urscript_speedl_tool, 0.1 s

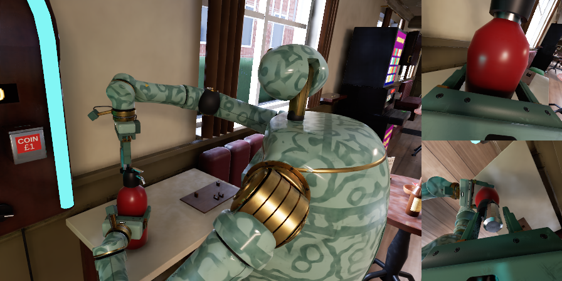R -245 339 796, 0 100 2, -41 -2 91, 48. L -226 523 790, 2 -1 100, 100 0 -2, 93. Base. Camera 647, 2 32 95, 100 -6 0

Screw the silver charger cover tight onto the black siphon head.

speedl(in_tool([0.001, 0.000, 0.000, -0.03, -0.06, -1.23]), a=5) # right
rq_move(143) # right
speedl(in_tool([0.000, 0.000, 0.000, 0.00, 0.00, 0.00]), a=5) # left
rq_move(63) # left
set_base([0.000, 0.000, 0.00])
